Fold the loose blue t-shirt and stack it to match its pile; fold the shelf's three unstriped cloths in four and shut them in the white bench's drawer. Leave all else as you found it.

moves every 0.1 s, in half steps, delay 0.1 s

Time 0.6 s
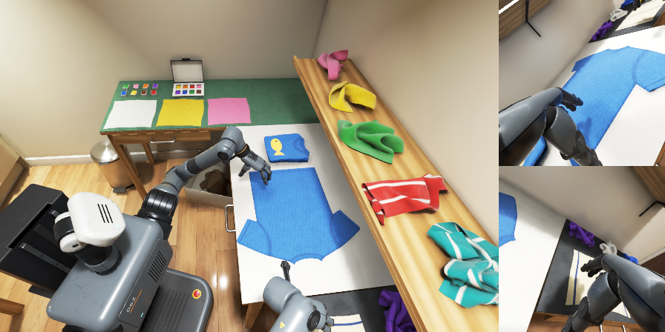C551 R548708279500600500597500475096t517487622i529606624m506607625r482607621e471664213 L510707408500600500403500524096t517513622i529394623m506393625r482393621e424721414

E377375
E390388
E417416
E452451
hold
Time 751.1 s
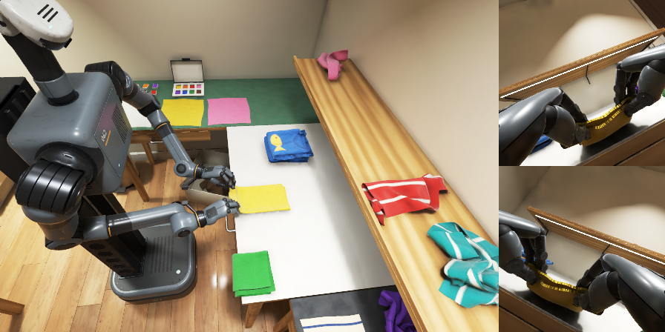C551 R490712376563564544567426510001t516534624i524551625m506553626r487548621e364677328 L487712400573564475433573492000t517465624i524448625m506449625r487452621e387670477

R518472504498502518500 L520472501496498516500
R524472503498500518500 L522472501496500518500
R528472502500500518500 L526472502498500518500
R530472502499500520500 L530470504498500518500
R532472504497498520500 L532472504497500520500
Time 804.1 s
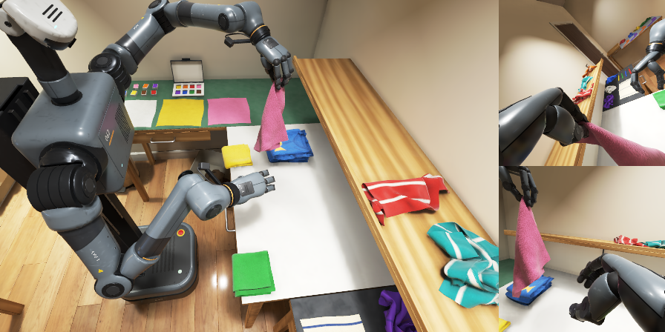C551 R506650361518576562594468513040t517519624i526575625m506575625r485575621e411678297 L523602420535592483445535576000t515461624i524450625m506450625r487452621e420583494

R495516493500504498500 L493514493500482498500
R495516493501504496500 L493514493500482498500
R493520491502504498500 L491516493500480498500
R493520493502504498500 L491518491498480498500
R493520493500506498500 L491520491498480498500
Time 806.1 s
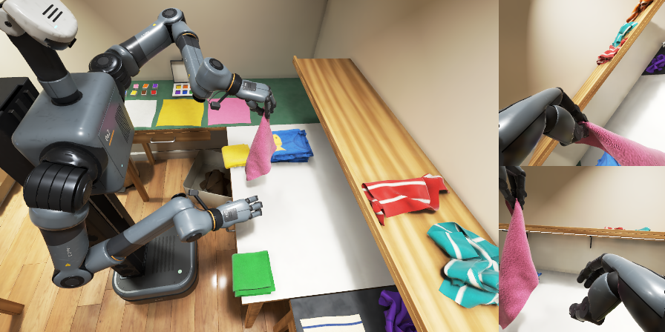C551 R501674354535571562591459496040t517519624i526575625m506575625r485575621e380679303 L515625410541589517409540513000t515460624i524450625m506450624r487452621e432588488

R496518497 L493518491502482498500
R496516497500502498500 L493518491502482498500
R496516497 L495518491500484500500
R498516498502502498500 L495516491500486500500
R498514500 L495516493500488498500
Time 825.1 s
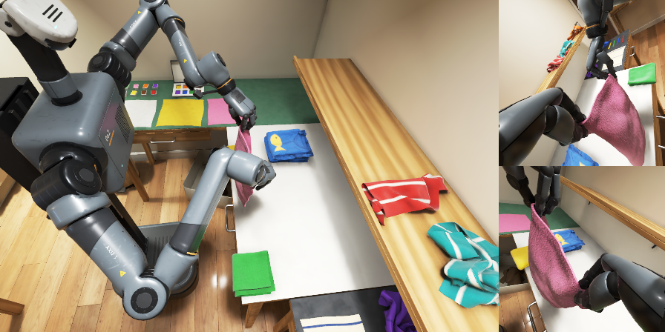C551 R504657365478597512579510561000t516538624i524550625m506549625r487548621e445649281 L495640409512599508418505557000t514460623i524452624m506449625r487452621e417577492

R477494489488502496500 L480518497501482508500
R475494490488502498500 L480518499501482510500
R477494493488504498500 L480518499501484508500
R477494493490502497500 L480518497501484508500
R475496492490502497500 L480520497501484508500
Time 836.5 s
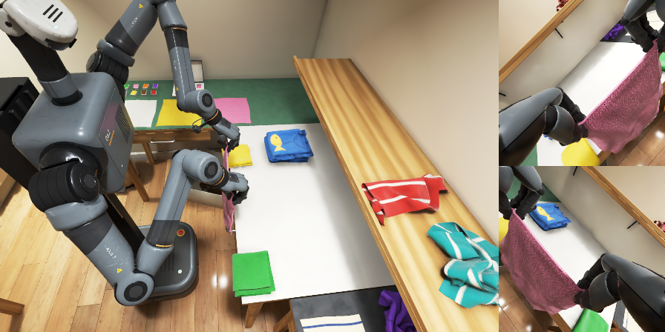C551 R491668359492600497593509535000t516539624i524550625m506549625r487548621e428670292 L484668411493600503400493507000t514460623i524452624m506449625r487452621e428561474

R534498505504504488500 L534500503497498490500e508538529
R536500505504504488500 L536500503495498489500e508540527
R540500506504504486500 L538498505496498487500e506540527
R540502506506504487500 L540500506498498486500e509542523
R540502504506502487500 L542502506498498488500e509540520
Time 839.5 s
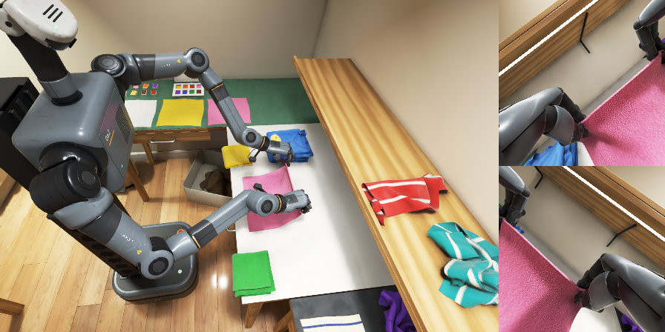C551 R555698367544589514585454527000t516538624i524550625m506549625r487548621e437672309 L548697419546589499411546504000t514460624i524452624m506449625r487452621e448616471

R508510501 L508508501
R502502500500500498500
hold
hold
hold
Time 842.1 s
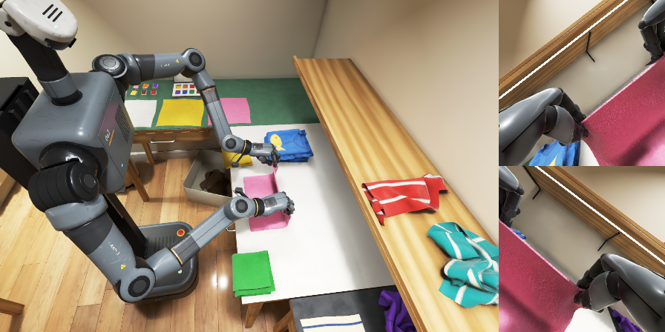C551 R537697365555582515579443522000t516539624i524550625m506549625r487548621e423673293 L531696417558581499419558500000t514460624i524452624m506449625r487452621e443619479

R466508495501500494500 L466508497501500494500e495502505
R466510495501500494500e460512500 L468510497499500494500
R466514495503500494500e457512502 L466514497499500494500
R468516496503500494500e457512506 L468514496501500494500
R470516496501500494500e456514512 L470516496501500494500
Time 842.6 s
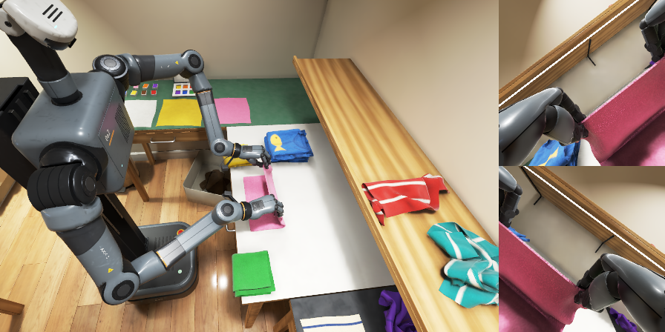C551 R528700364559579517576438521000t516539624i524550625m506549625r487548621e412676293 L521699416563578499422563501000t514460624i524452624m506449625r487452621e441622480

R472516496501500494500e455514516 L472518496499500494500
R472518496503500494500e455514518 L472520496499500494500
R474520496503500494500e456512522 L474520498501500494500
R476522497501500494500e458510524 L476522499501502494500
R480522497501500494500e462510525 L478522497499502496500
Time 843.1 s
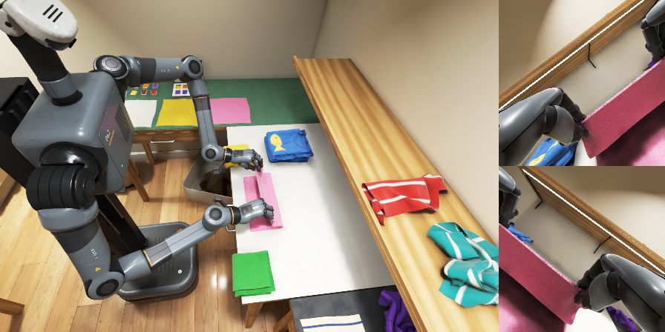C551 R521704363564575518572434520000t516539624i524550625m506549625r487548621e400680298 L514704415567574499426567501000t514460624i524452624m506449625r487452621e440627479

R482522497501500494500 L482520497499500496500
R484522496 L484520500501500496500
R486520496503500496500e488498496 L486520498501500496500
R488520498e498494486 L486520498501500496500
R488520498500500498500e508490475 L490518501
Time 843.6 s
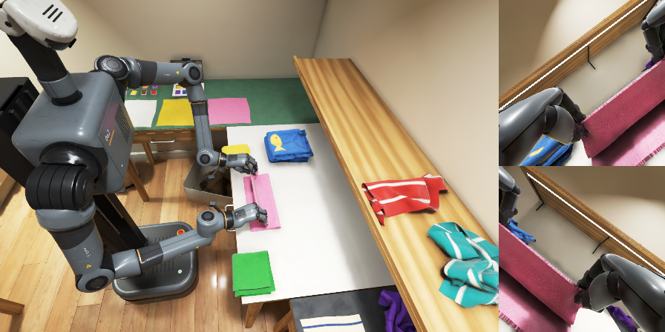C551 R516710362567572519570431519000t516539624i524550625m506549625r487548621e395680300 L509710414570572499428570501000t514460624i524452624m506449625r487452621e439633478

R490516499501498496500e512490473 L492518499498500498500
R492514499e511492477 L492516499498500498500
R496508497 L496508499500500498500
hold
hold
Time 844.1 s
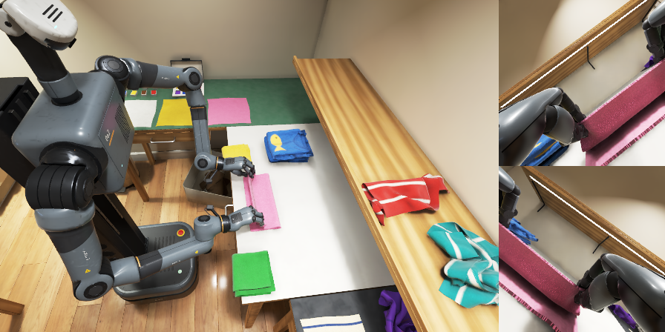C551 R514714362568571519568429519000t516539624i524550625m506549625r487548621e397678295 L508713414571570499430571501000t514460624i524452624m506449625r487452621e439636477

hold
R498502502 L496504501
R494506501 L494508501
R492510499 L490510499
R490514499 L490512499
R490514499 L490514499
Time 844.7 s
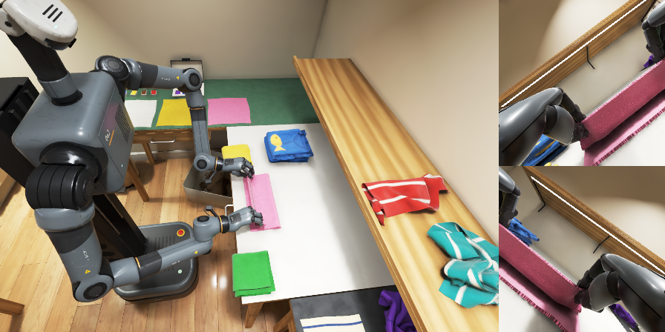C551 R513715362568571519568429519000t516539624i524550625m506549625r487548621e397678294 L506715414571570499430571501000t514460624i524452624m506449625r487452621e438637476

R490512501 L490512499
R492510501 L490512499
R494510499500502500500 L492510501500498502500
R496506499 L494504501
L498500500
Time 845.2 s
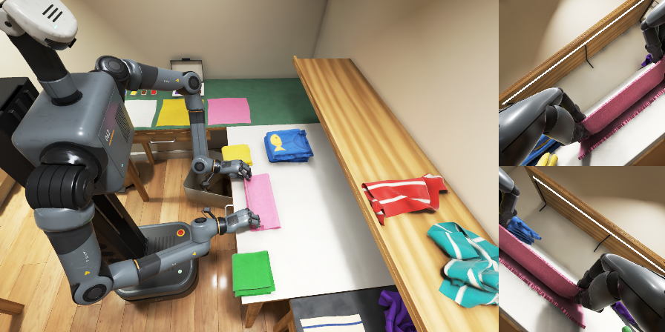C551 R511719362568571519568429519000t516539624i524550625m506549625r487548621e397678293 L504718414570571499429570500000t514460624i524452624m506449625r487452621e437640476

hold
hold
R502498500t506534483i498481491m500491495r500503500 L502498502t508467483i499518491m500509495r500497500
R502496500t503511494i500500498m500507499r499512501 L504494503t505489495i500497500m500494499r499489501
R502494500t501485500i502522501m500525501r498528501 L504494503t503517500i502475502m500482500r497471502
R500496500t501475500i502526500m500529500r497529500 L502494502t503528501i503471501m500477500r497472500
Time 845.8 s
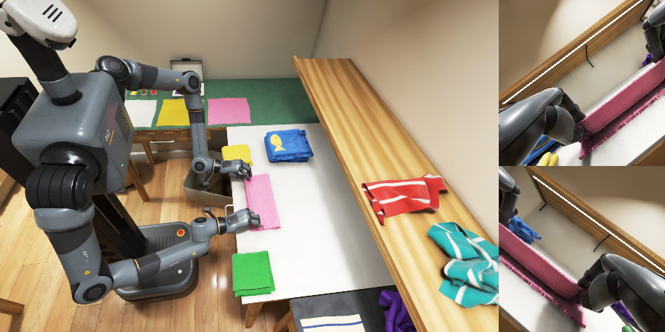C551 R511718362568571519568429519001t516538622i524555625m506557625r486559622e396678294 L504717414570571500429570500001t514461623i524445625m506441625r486441623e437639476

R496496499t501470500i502524499m500525499 L496494501t503531500i502474499m500482499r498480499
R492496499t500483500i501515499m500512499 L492494501t501517500m500486500r499492498
R486496496t500495500i501506500 L486496502t500504499m500493500r500497499
R482496495i500502500 L482496501i500499500
R479494495 L478496499
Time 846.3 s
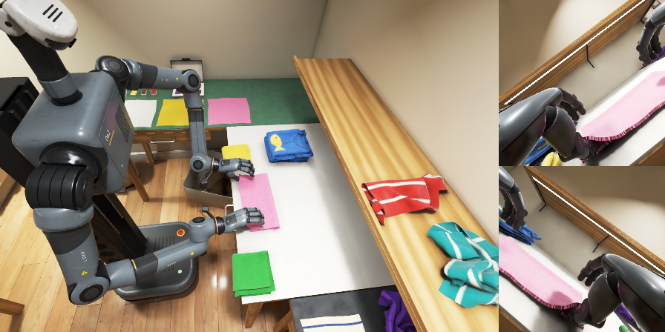C551 R508717361568571519568429519051t517513624i527580625m506581625r484580621e394677293 L501716414571571499429571500051t517487623i527419624m506420625r484420621e436638478

R477494495 L478496499
R480494495 L480494499
R488494496 L486492500502500500500
R494490499497500508500 L494490499501500506500
R500484498496500514500 L500486500500500514500
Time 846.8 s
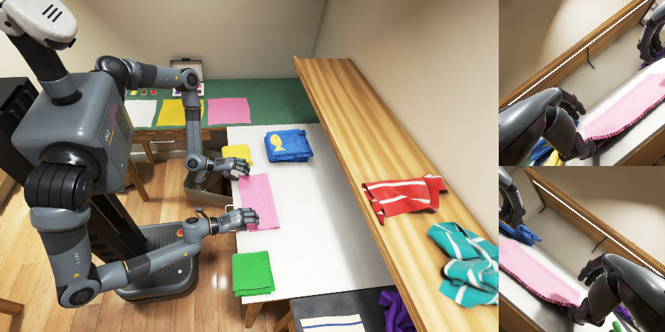C551 R504715360566573518570431519050t517513624i527580625m506581625r484580621e388677293 L497714414569572500428569500050t517487623i527420625m506420625r484420621e435637480

R502476498496500514500e452518570 L502478500500500516500
R502472498496500514500e476510539 L502474500500500516500
R504470501496502514500e519496478 L504472501500500516500
R506470503495500518500e551486439 L506468499501500518500
R504478501496500516500e546486448 L507474497502500514500
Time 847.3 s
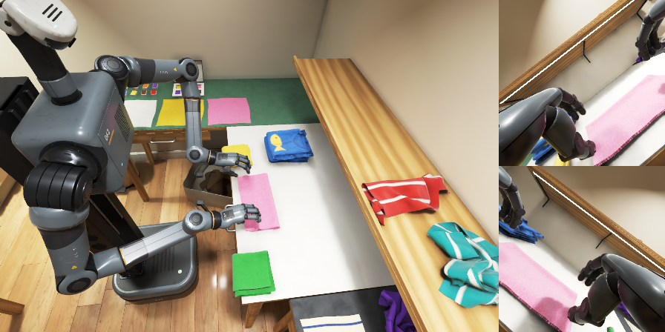C551 R505707360555582516579442521050t517513624i527580625m506581625r484580621e388677295 L497707415557582500418557500050t517487623i527420625m506420625r484420621e435628485

L502488498
hold
hold
hold
R510502499 L510502501
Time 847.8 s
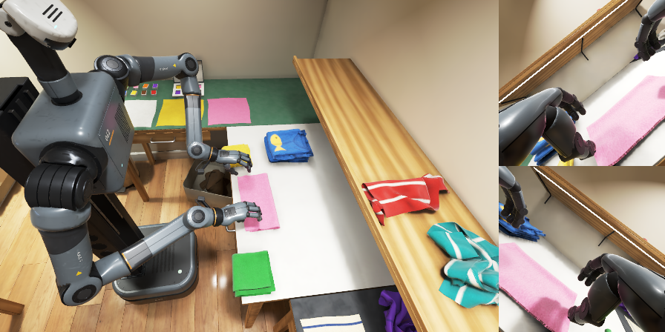C551 R505706360553584515581445522050t517513624i527580625m506581625r484580621e390677292 L498706415554584500416554501050t517487623i527420625m506420625r484420621e435626485

R520504501 L518504505
R526506502 L523506507498498500500
R528508504498502500500 L527510510
R526512504 L525512508
R524514501 L523514505e510502489
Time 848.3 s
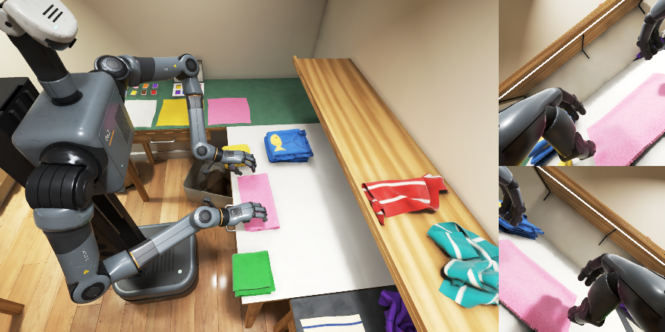C551 R511709361553584513581445522050t517513624i527580625m506581625r484580621e396678295 L504708416554584500416554499050t517487623i527420625m506420625r484420621e436627484

R522518501 L522518503500498500500
R520520501 L520520503
R516524502 L516524502
R512526502 L512526502
R508524501 L508524501
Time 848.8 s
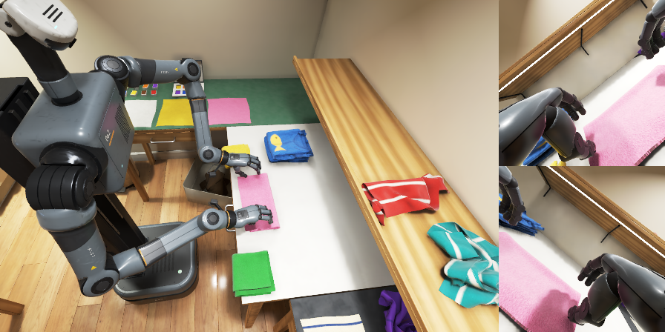C551 R516715361553584513581445522050t517513624i527580625m506581625r484580621e398680299 L509714417554584501416554499050t517487623i527420625m506420625r484420621e437631481

R506520501 L506518501
R504512501 L504510501
hold
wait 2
R500502500 L500502500t500500501
R500504498502502502500 L500504500
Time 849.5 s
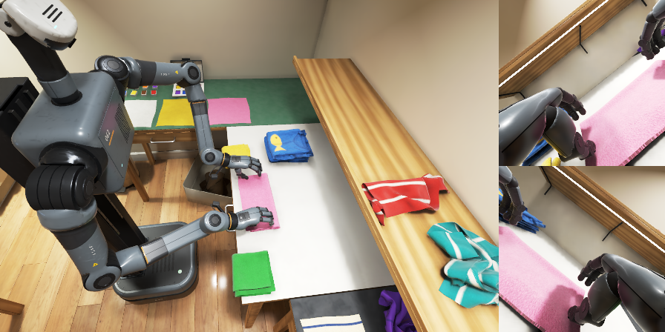C551 R517718361553584513581445522050t517514624i527580625m506581625r484580621e398681302 L510717417554584501416554499050t517486623i527420625m506420625r484420621e438632480

L500502500500502500500
R500500500500500500500 L500502500
hold
R500502500
Rt499499500
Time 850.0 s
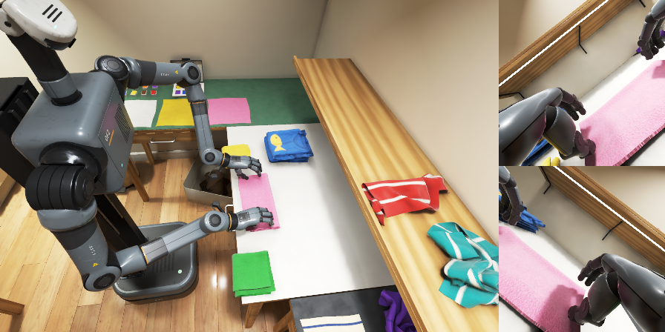C551 R517718361552584514581446521049t517514624i527580625m506581625r484580621e398681302 L510717417554584500416554499049t517486624i527420625m506420625r484420621e437632480

Rt499498500 L502504500t500501500
R502504500 Lt500502499
L500502500
hold
Lt499503500
Rt500497500
hold
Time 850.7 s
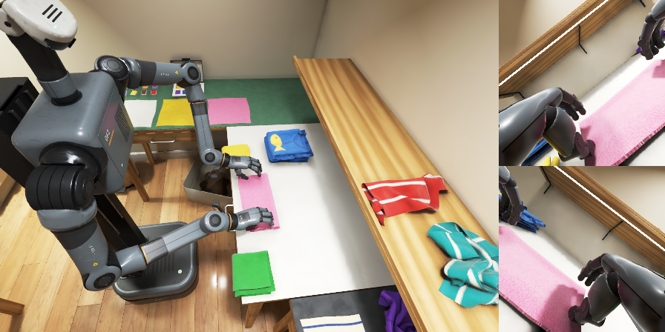C551 R517718361552584514581446521049t517514624i527580625m506581625r484580621e398681302 L510717417554584500416554499049t517486623i527420625m506420625r484420621e437633480

R500502498
R496502499 L496502499
R492502499 L492502499t500503501
R488502498 L488502498t500504501
R486502498t500496500 L486502498
R484502498 L484504500
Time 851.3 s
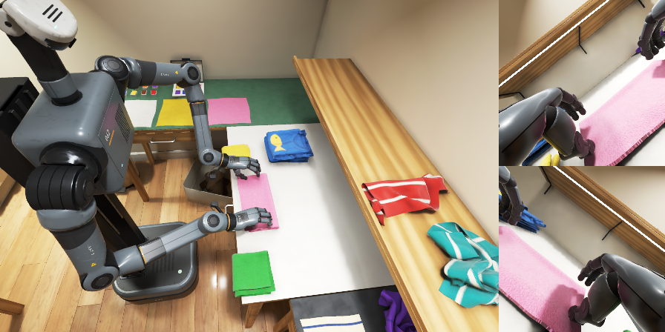C551 R515718361552584514581446521049t517515623i527580625m506581625r484580621e396681302 L508718417554584500416554499049t516485624i527420625m506420625r484420621e437633481

R482502497 L482504499t500505500
R482502497t500495500 L480502497
R482502497 L480502497t500506500
R482502497 L480504497
R480502497t499495500 L480504497
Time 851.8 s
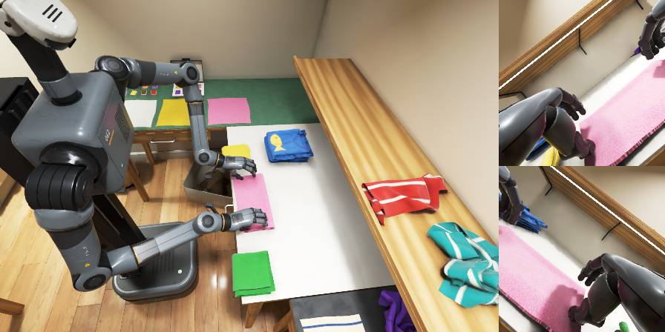C551 R510718360553584514581446521049t517514623i527580625m506581625r484580621e391680301 L503718416554584500416554499049t517486624i527420625m506420625r484420621e435634482

R480502497 L482504497t500506500
R482502497t499495500 L482504497
R484502498 L482502497
R486502498t500494501 L484504498
R488502498 L486504498t500506500
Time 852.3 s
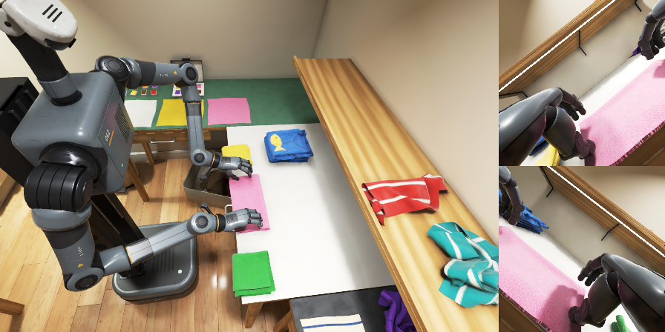C551 R506718360552584514581446521050t516514623i527580625m506581625r484580621e386680301 L498718416555584500416555499049t517486624i527420625m506420625r484420621e434635483

R490502499 L488504498
R494504499
Lt500507500
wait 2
R498504500 L496502499
R494502499t500494499 L494502499
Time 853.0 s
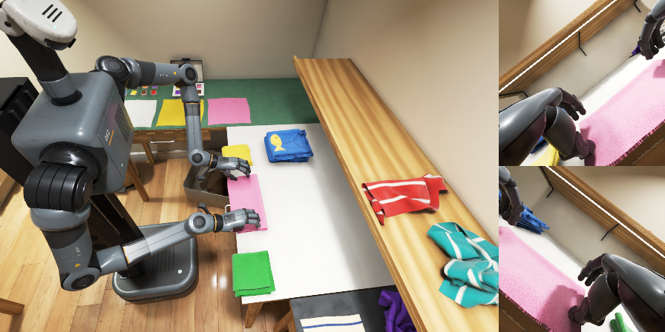C551 R504718359552584514581446521050t516514624i527580625m506581625r484580621e385680302 L497718415554584500416554499049t517486624i527420625m506420625r484420621e433635483

R490502499 L492502499
R490502499 L492504499
R492502499 L494504499
Rt501495500 L496504499
hold
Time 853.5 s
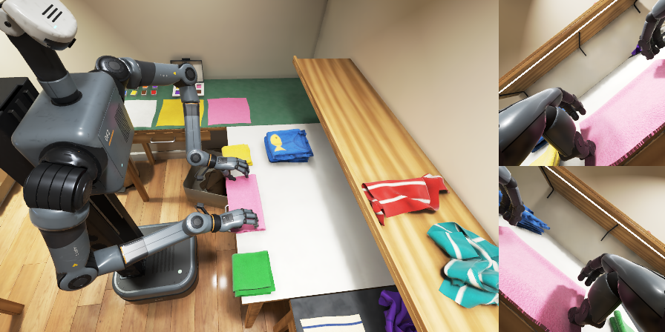C551 R502718359552584514581446521051t517513623i527580625m506581625r484580621e383679302 L495717415555584500416555499050t517487624i527420625m506420625r484420621e433635484

Rt501496501
hold
R500498500 L498498500
R498490500500500498500t500496500 L496492499500500498500
R496484497501500496500 L496484499501500496500
R494480497501500494500t500498500 L494480499501500494500
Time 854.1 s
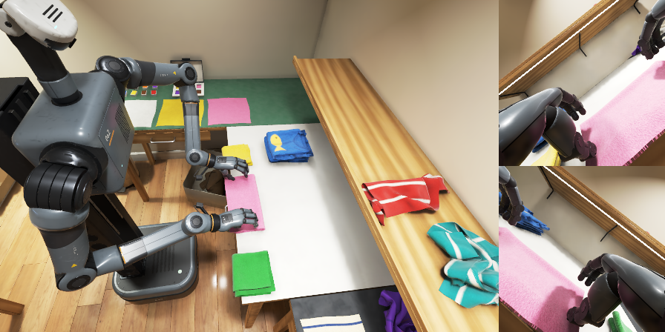C551 R502716359553583514581445521054t517510624i527580625m506581625r484580621e382679301 L494716415555583500417555499054t517491624i527420625m506420625r484420621e432635484

R494480499501500494500t500502500 L492480499501500494500t500500499
R492482499501500494500t500504500 L490484499501500494500t500496500
R490486497501500490500e470498524 L488492500501498494500t500495500
R486492496504500488500e457498546 L482498499499498492500
R478504497503500490500e459494535 L478502497499500490500
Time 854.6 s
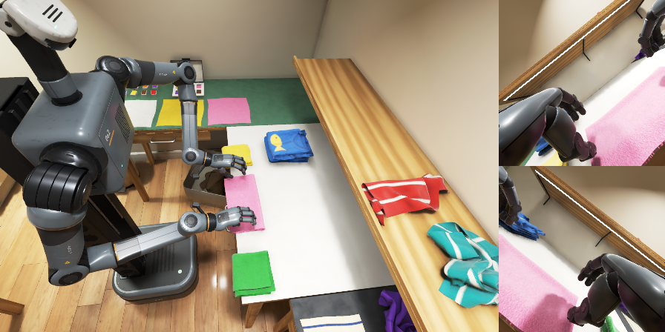C551 R500712358560579515576438520051t517513624i527580625m506581625r484580621e374678307 L491712415561580501420561499051t517488624i527420625m506420625r484420621e431635485

R472510496501500492500e480488483 L474504496500500488500t500499500
R472508496501500492500 L472504496500500488500t500499500
R472504496504500488500 L470506496501498490500e497518492
R468506495504500486500 L468506495502498488500
R466508497504500486500 L466508495500500486500
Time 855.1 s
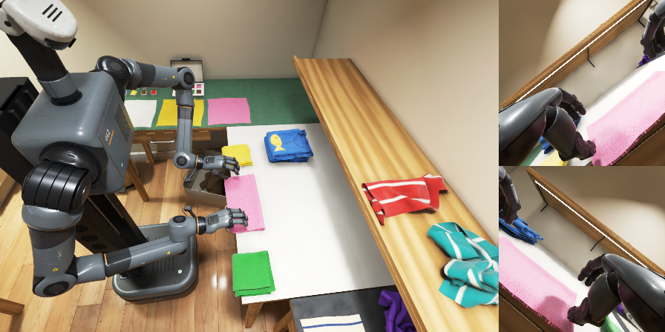C551 R492714357568572516570431518051t517513624i527580625m506581625r484580621e375673293 L484713414569572502428569499050t517487624i527420625m506420625r484420621e429641483

R470508498504500488500 L470510498500500486500
R476512499504500488500 L476512499500498486500
R482516497504500486500 L482516499500498488500e483532492
R486522498504500486500 L486522498500500488500e477536493
R488528498502500488500 L488528498500502486500e478538487
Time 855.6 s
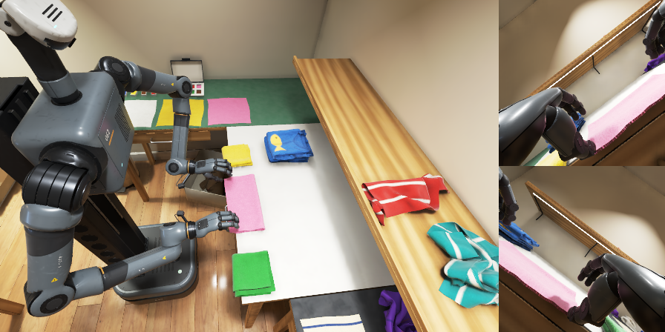C551 R485717356576562518561422515051t517513624i527580625m506581625r484580621e379670285 L478717413578563503437578498050t517487624i527420625m506420625r484420621e425650481

R490530499502500488500 L490530499500500486500e476538484
R492530499504500488500 L492530501500500488500e474538486
R496526499504500488500 L494526499499500490500e480530485
R500520500501500490500 L498520500501500490500
R506514501501500494500 L506514501501500494500
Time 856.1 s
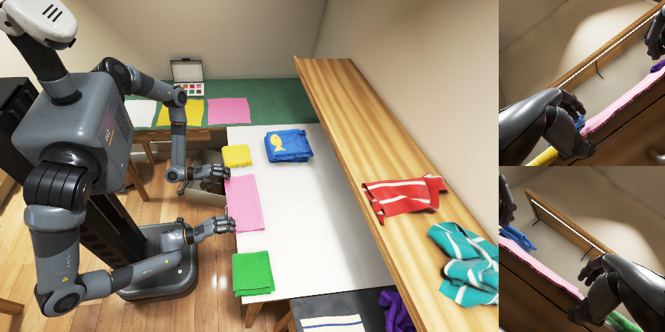C551 R484724356583553520551415513051t517513624i527580625m506581625r484580621e385672286 L476724413585553503447585499050t517487624i527420625m506420625r484420621e420659476

R512512502501500496500 L512510502501500496500
R518508503 L518508503
R522506503500500498500 L520508503500500498500
R520506503 L522506503
R518504503500500498500 L520504503498500498500
